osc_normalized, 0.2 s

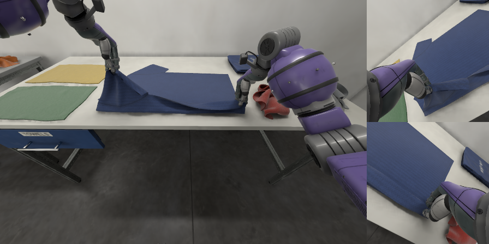R 613 -235 853, -33 2 -94, 94 -3 -33, 2, tips 17 41 123, 20 58 125, 4 58 124, -12 54 122. L 653 253 972, -21 1 -98, -98 3 21, 0, tips 15 -44 122, 18 -59 125, 5 -55 124, -12 -51 122. Base. Head 0 46. Camera 205 0 1159, 70 0 -72, 0 -100 0

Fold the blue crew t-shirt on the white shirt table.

[-0.075, -0.001, -0.001, 0.000, 0.000, 0.000, 1.00, 0.000, 0.000, 0.000, 0.000, 0.000, 0.000, 0.000, 0.000, 0.000, 0.000, 0.000, 0.000, -0.073, -0.001, 0.000, 0.000, 0.000, 0.000, 1.00, 0.000, 0.000, 0.000, 0.000, 0.000, 0.000, 0.000, 0.000, 0.000, 0.000, 0.000, 0.000, 0.072, 0.000, -0.003, 0.000, 0.000]
